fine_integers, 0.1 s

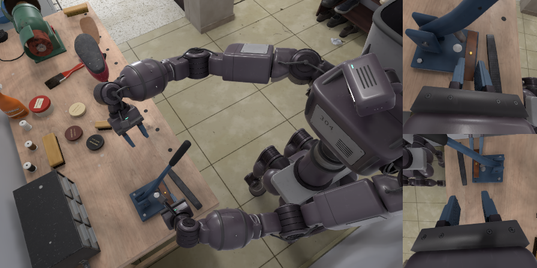R 734 -325 1118, -10 57 -81, 98 18 0, 44. L 735 -135 936, 3 -83 -56, -100 -4 0, 22. Camera 734 148 1876, -22 -44 -87, -87 49 -3
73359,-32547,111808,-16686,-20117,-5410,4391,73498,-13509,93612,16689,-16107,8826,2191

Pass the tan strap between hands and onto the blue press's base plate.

73367,-32545,111808,-16685,-20117,-5411,4391,73598,-13780,93411,16693,-16096,8832,16
